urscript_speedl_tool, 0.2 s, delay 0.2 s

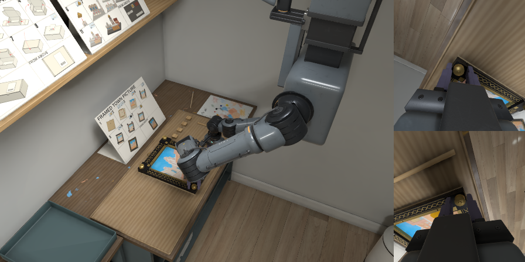R 112 1310 1251, 0 100 0, 81 0 -59, 36. L 11 1311 1038, 0 100 0, -100 0 4, 36. Base. Camera 1370, 1 68 74, 100 -2 0

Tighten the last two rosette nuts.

speedl(in_tool([0.000, 0.000, 0.000, 0.01, -0.01, -2.05]), a=5) # right
rq_move(158) # right
speedl(in_tool([-0.001, -0.001, -0.001, -0.01, -0.02, -2.07]), a=5) # left
rq_move(158) # left
set_base([0.000, 0.000, 0.00])
